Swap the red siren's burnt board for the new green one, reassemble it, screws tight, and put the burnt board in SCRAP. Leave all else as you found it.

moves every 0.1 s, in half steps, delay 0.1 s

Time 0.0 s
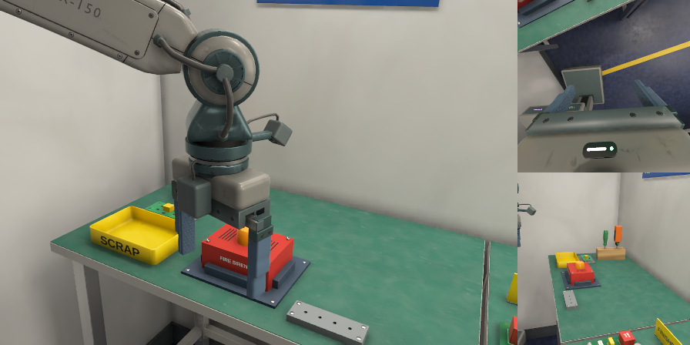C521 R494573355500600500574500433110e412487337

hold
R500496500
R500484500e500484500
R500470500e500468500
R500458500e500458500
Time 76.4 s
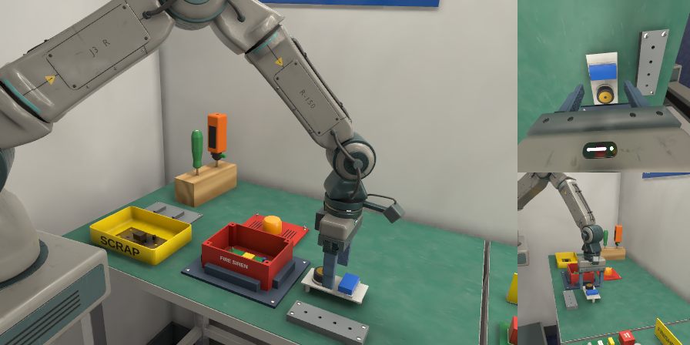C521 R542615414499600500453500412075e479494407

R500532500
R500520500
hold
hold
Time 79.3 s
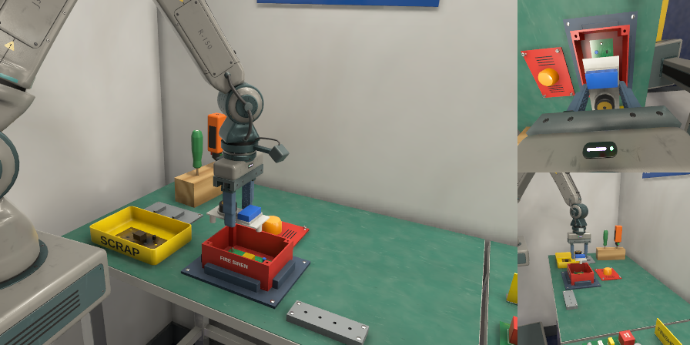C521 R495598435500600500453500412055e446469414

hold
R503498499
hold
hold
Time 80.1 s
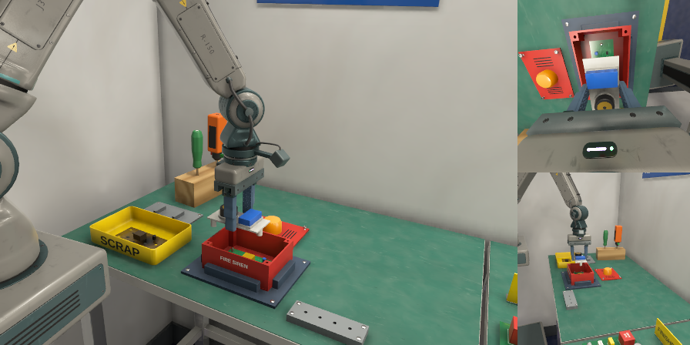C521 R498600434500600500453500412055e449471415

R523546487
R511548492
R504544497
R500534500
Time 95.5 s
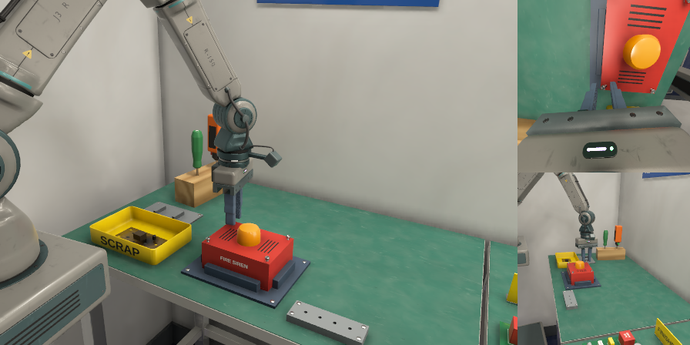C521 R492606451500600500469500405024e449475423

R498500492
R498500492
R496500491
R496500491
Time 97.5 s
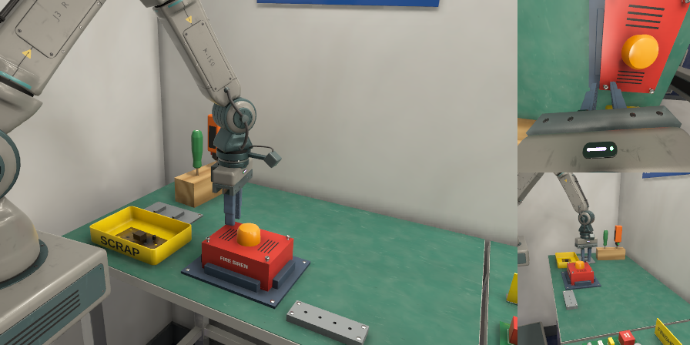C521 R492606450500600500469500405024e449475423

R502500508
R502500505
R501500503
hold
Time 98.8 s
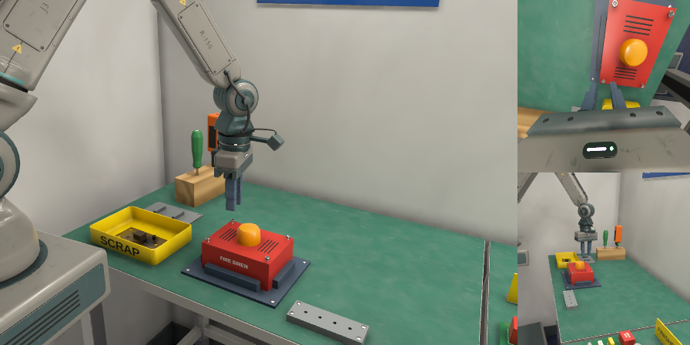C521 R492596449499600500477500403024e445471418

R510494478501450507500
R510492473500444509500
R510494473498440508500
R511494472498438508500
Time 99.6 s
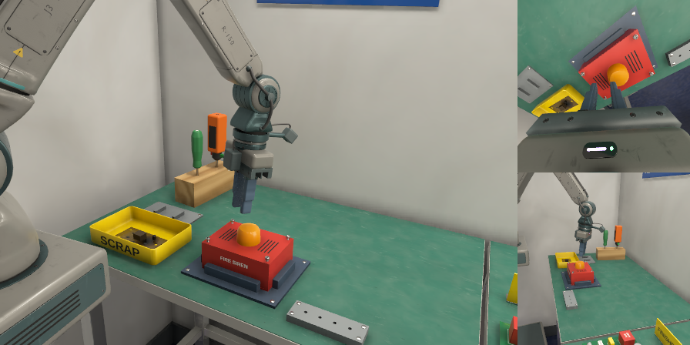C521 R497593438490599493558500419024e453470408

R513494473493442505500
R513494473493446505500
R510492478494456503500
R507488483496468503500
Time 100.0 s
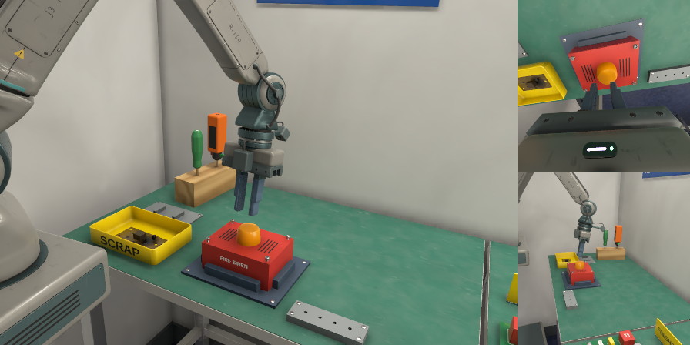C521 R499592433490598484586500449024e455471406

R505482491497480501500
R500478496498490499500
R500484500500496500500
hold
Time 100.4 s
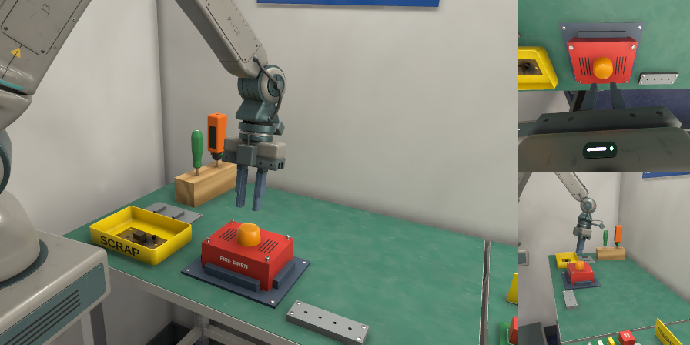C521 R500588431492598481592500461024e454470404

hold
R500500500
hold
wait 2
R495494513500502500540
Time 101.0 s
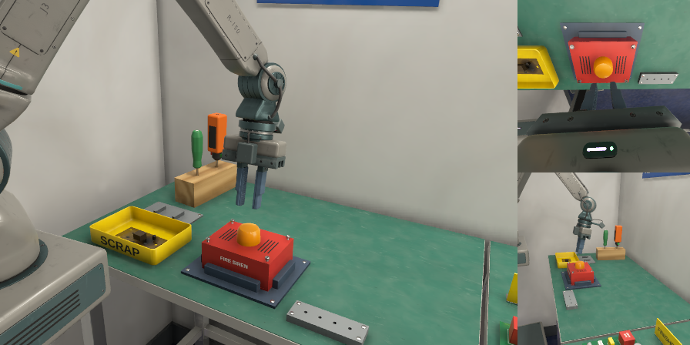C521 R500588431492598481592500461024e453469404

R491486529501502498540
R486478551503502499539
R481470569503504499500
R476462587505504498500
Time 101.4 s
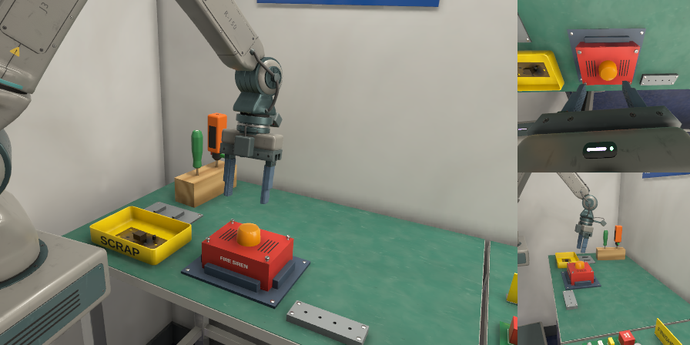C521 R498585437492598482592500460071e452469405

R471456600506504497500
R469452608506506497500
R470452611506506497500
R470452611506506497500
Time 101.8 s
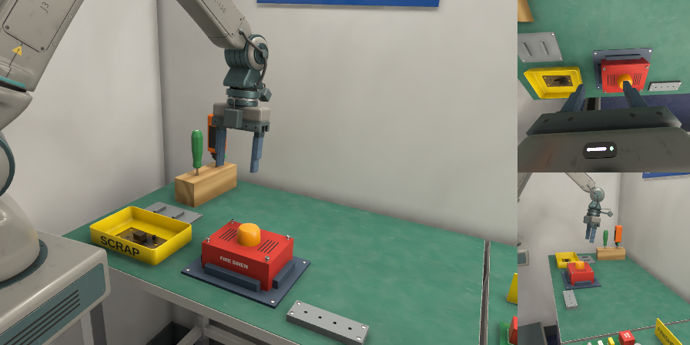C521 R492576457494599486590500457071e447468411

R468452610505506498500
R468452610505504498500
R470452611506504497500
R468456610508506498500
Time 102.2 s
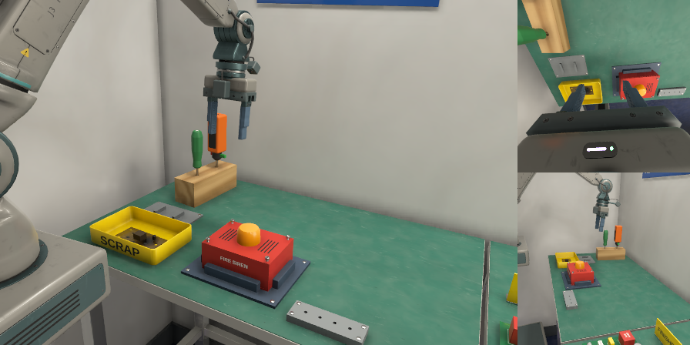C521 R484564484495599491588500453071e444472422

R467460612508506498500
R468470614506506497500
R468478614507506495500
R471488605506504497500
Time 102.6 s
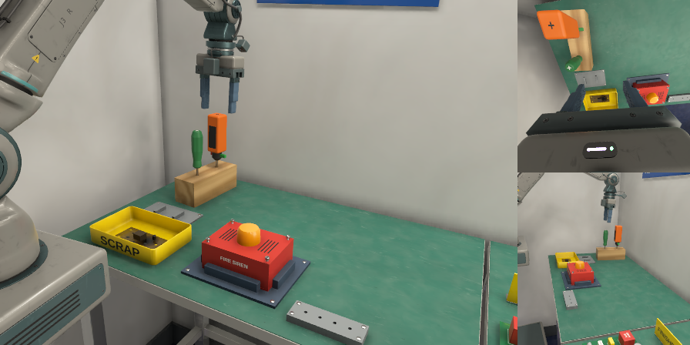C521 R477556509497600496586500449071e442480434

R476494591506504497500
R482502570
R487508550504502497500
R492514527
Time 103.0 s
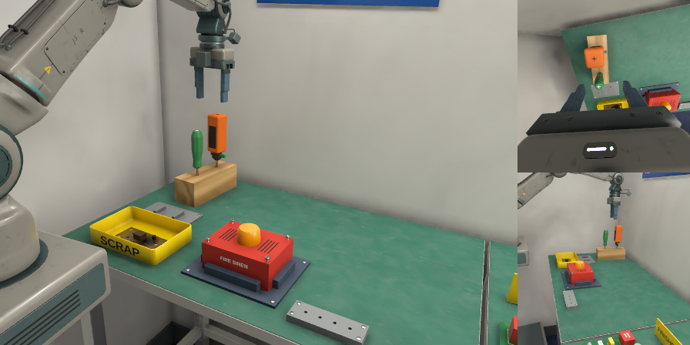C521 R472555525499600499585500447071e441488443

R495518513
R500512504
hold
R500500500
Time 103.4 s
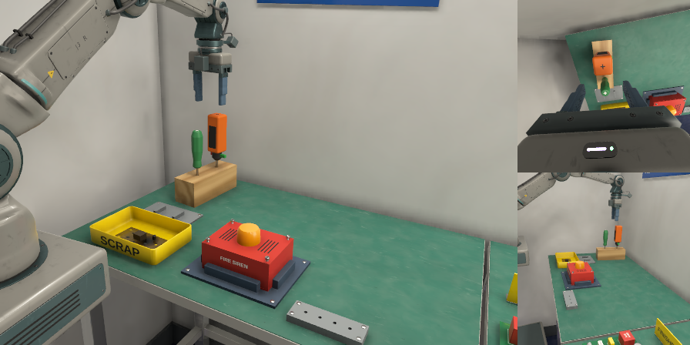C521 R471558529500600500584500446071e441491447

hold
hold
R507512508
R513526518
R518544526500502500500
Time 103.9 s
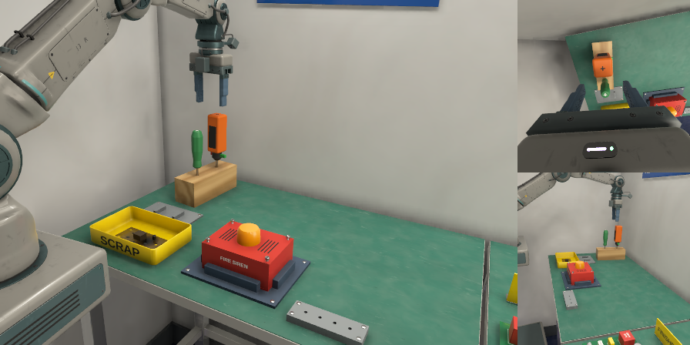C521 R472561531500600500584500446071e442494449

R518554526
R514558517
R507560508
R503560504
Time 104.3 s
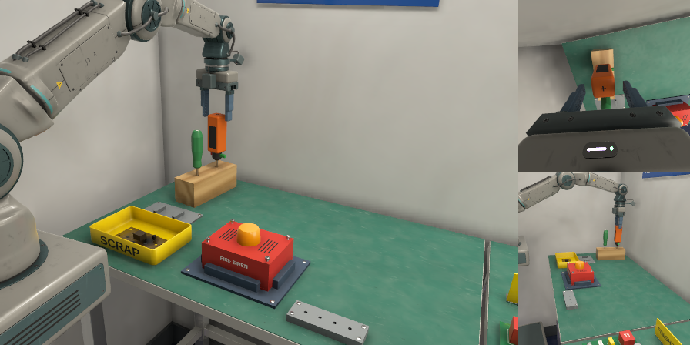C521 R475572535500600500584500445071e444501453

R500560500
R500550500
R500536500
R500518500
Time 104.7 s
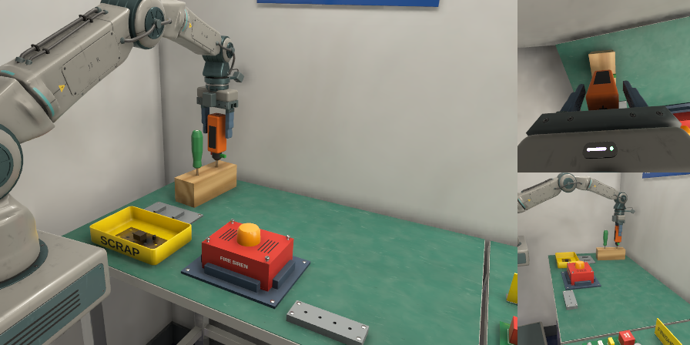C521 R475583535500600500584500445071e445504454

hold
hold
hold
hold
R500500500500500500460
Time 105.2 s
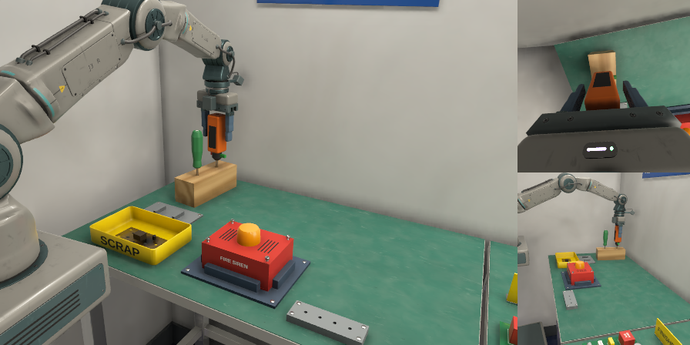C521 R475585535500600500584500445071e445505454

R500500500500500500460
R500500500500500500460
R501500498500500500490
R501488498500500500490
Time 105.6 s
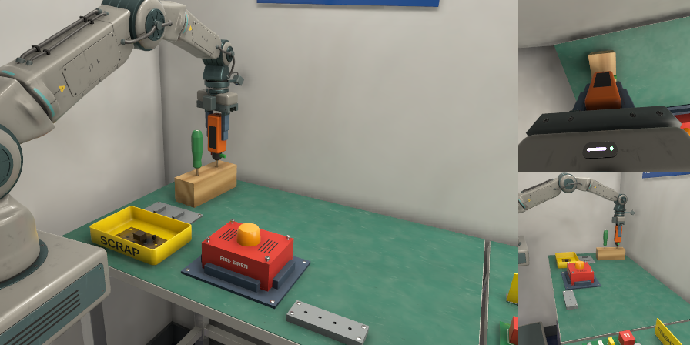C521 R475585535500600500584500445042e445505454

R500468500500500500490
R500440500
R500416500
R505412496
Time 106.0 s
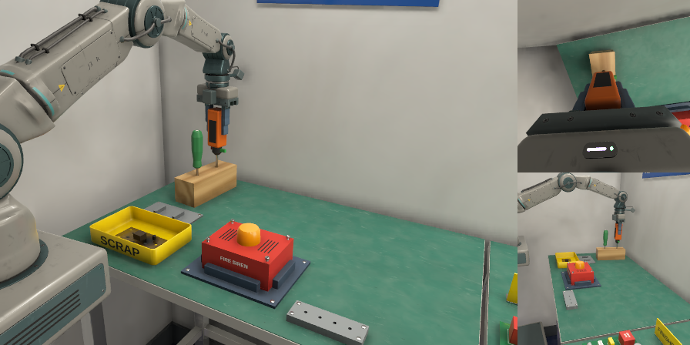C521 R475579535500600500584500445042e444503454

R515420490
R536442472
R560466453499500502500e534480466
R570484424503498506500
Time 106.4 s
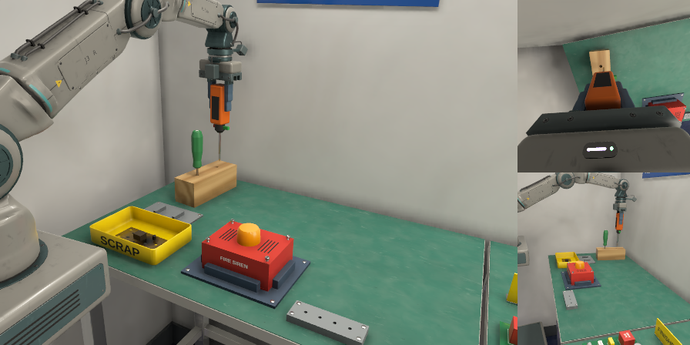C521 R478563533500600500584500445042e445499451

R563496400508498514500
R542502380514498521500
R526508373516498525500
R517514373517496527500
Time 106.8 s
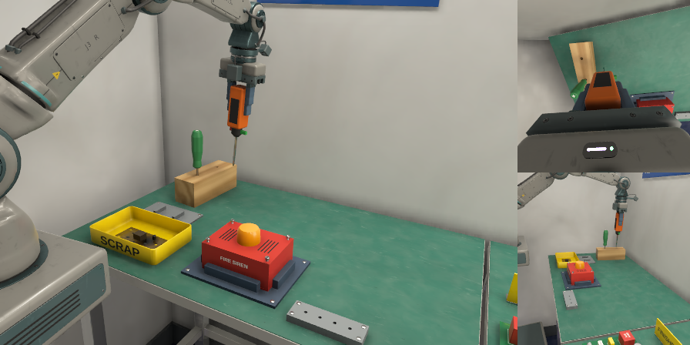C521 R491562513490599506584511447042e454487434

R509518373516496529500
R508522375518496530500
R508524377518496530500
R508528377516496529500
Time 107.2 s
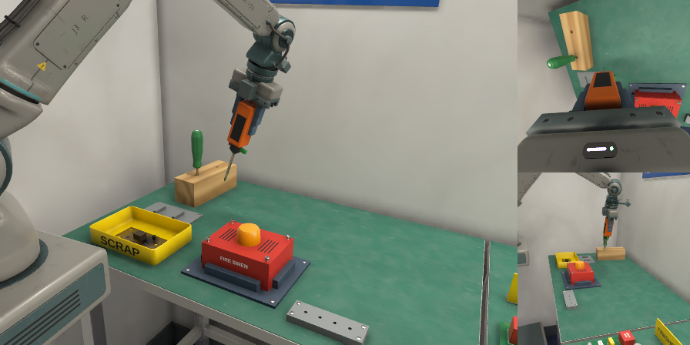C521 R495566482467592520579538453042e462476407

R507530379516496529500
R504534379517496532500
R504536379517496532500
R503536386516496529500
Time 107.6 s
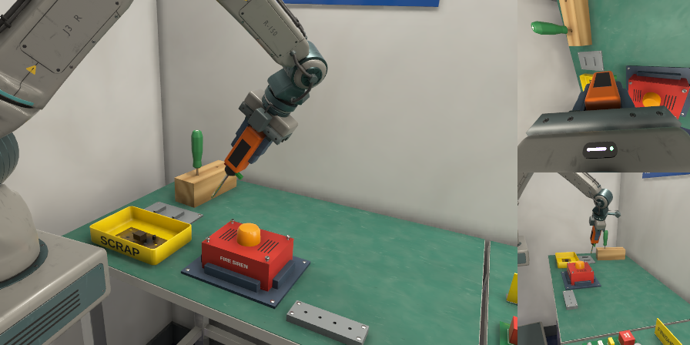C521 R496573456447579530569561461042e471479391

R503536394515496526500
R505536414511498522500e541542445
R513536443506498515500
R516530470
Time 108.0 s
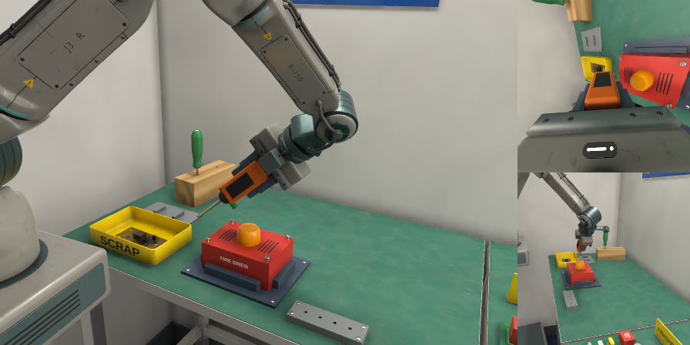C521 R497580437434566535559575469042e478485381

R515522485
R512516491500500500500
R511514492
R509510496
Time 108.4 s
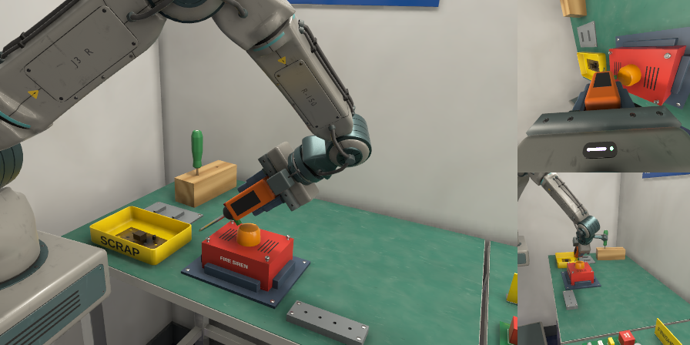C521 R500586432432564535557577470042e482490379

hold
hold
hold
hold
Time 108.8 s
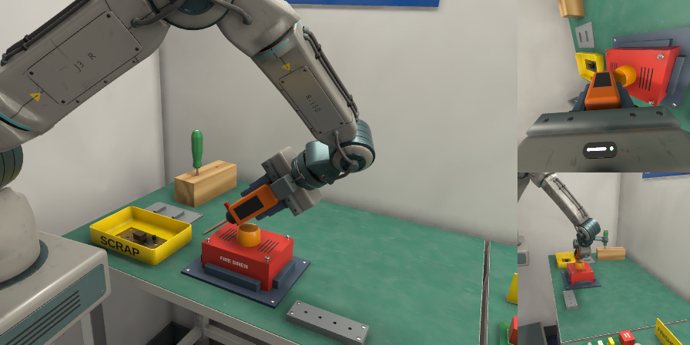C521 R501587432432564535557577470042e483491379

R493486505
R483472511499500497500
R482458517495500488500
R487450520489500478500
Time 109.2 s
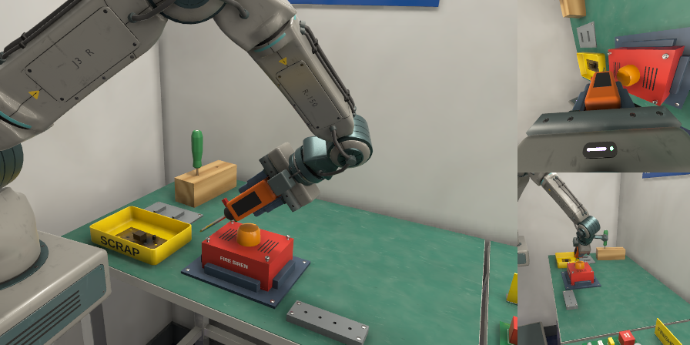C521 R500585433433565535557576469042e481489379

R490442527481502467500
R490436531477502458500
R487436536474500452500
R485442540472500451500
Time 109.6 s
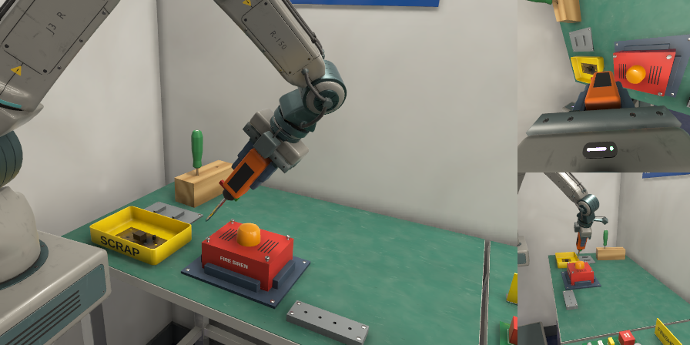C521 R497573438451583527573556461042e465473385

R484450542472502451500
R483458541473502453500
R484472534478500461500
R487486527486500472500
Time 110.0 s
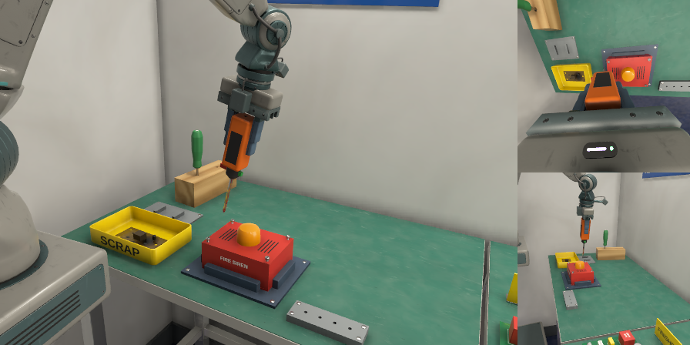C521 R494563447485599508586517453042e444462393

R494502515492500485500
R497514505497500494500
hold
hold
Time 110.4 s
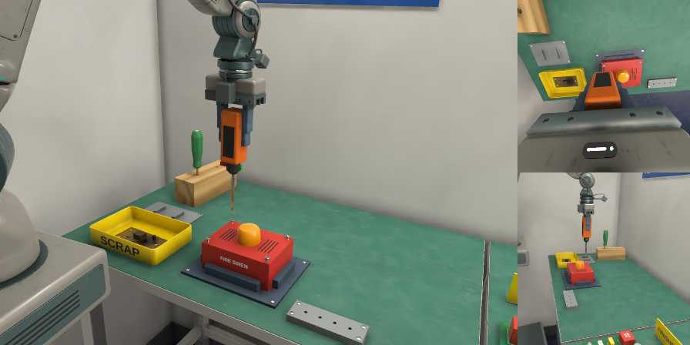C521 R492563451500600501588501452042e438460396

hold
R500500500498500499500
R500500500
hold
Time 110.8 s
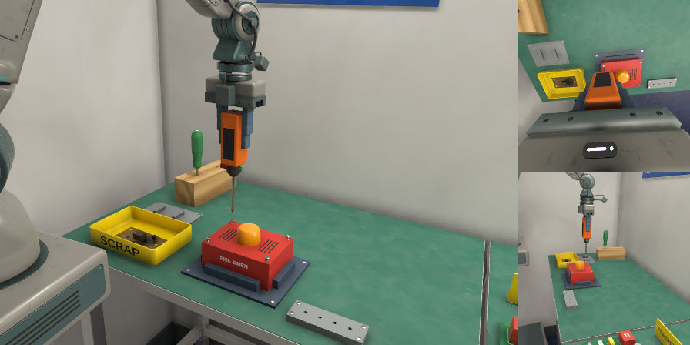C521 R492564451500600500588500452042e439460396

hold
R500508500
R500520500
R500522500
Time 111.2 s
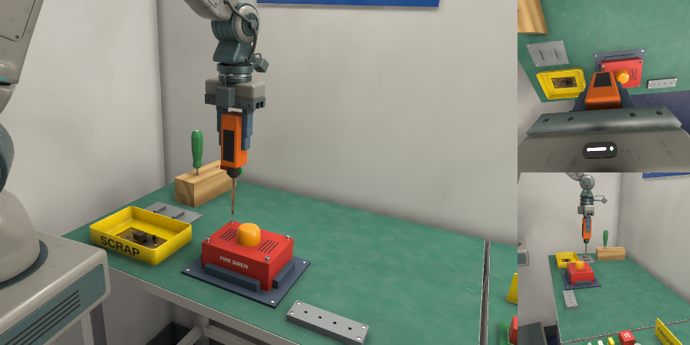C521 R492565451500600500588500452042e439461396

R500516500
R500512500
R501512498
R501512498
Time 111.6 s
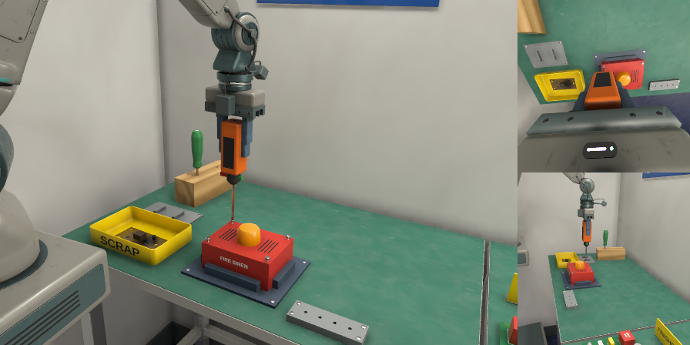C521 R492568451500600500588500452042e441461397

hold
hold
hold
R501514498
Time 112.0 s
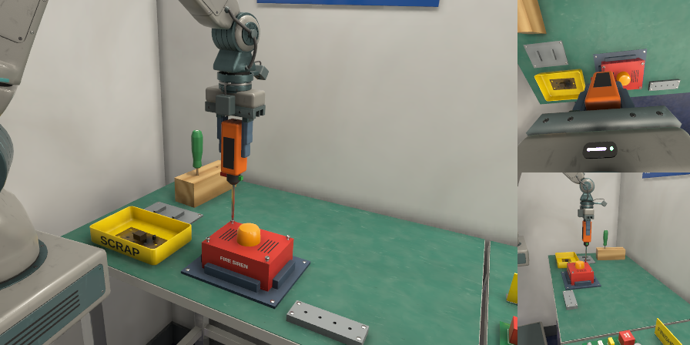C521 R492568451500600501588500452042e441462397

R501516498
hold
hold
hold
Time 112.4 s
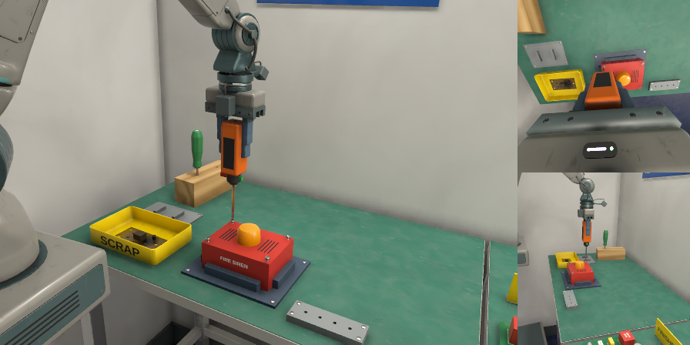C521 R492568451500600501588500452042e441462397

hold
hold
hold
hold
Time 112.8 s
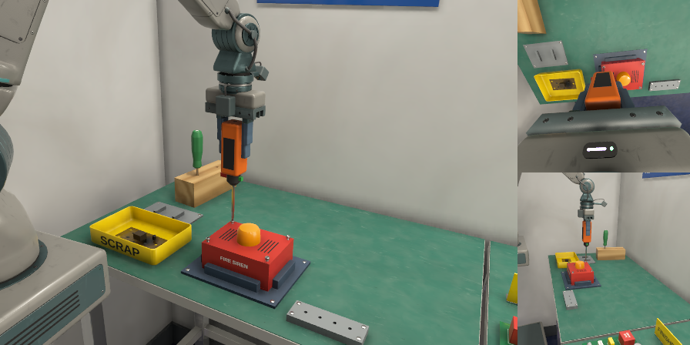C521 R492569451500600501588500452042e441462397

R500514500
R500516500
hold
hold
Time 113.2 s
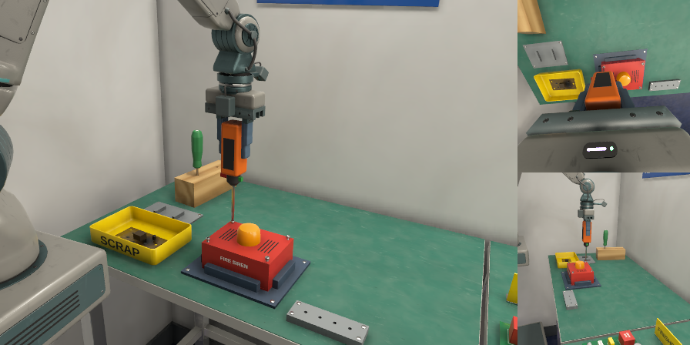C521 R492569451500600500588500452042e441462397

R501514498
hold
hold
hold
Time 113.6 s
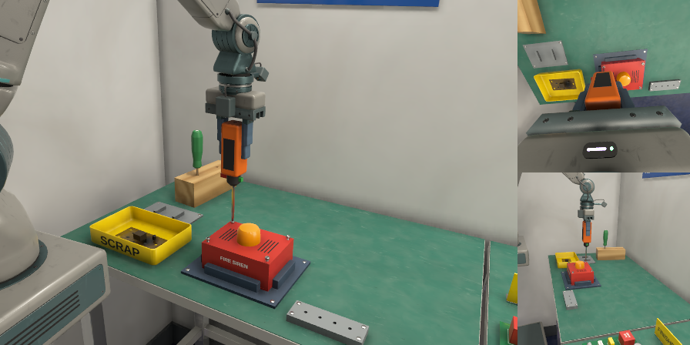C521 R492569451500600501588500452042e441462397

hold
hold
R501514498
R501516498
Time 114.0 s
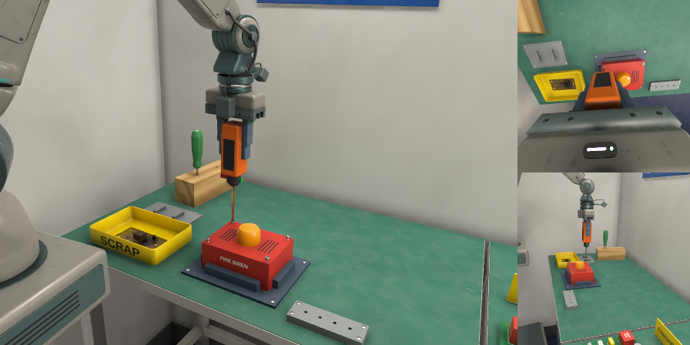C521 R492569451500600500588500452042e441462397

hold
hold
hold
hold
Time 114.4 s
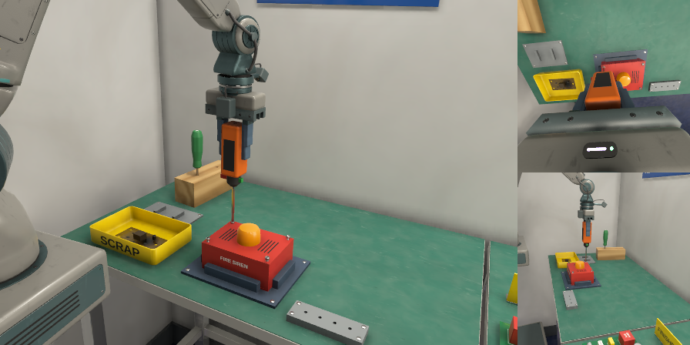C521 R492569451500600501588501453042e442462397

R500516500
hold
hold
hold
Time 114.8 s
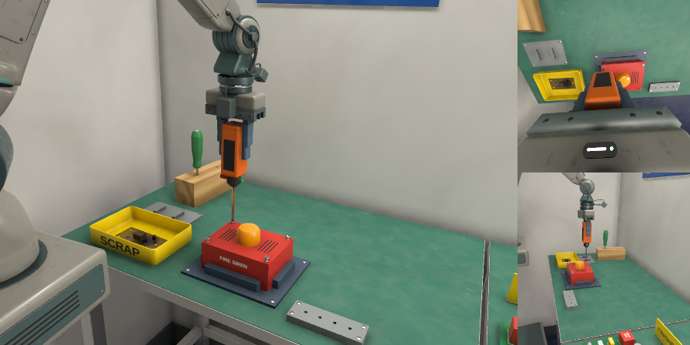C521 R492569451500600501589501454042e442462397

hold
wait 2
R501510498500500500500
R501502498500494500500
R499484497
